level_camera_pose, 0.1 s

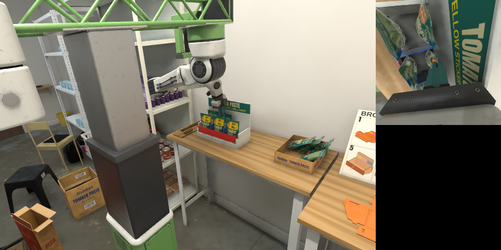R 184 474 1298, 26 93 25, 67 -36 65, 2. Base. Camera 631, -3 38 92, 100 9 0
R546618574526593525567464565002 B500500500

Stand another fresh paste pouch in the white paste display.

R546618574526593525567464565025
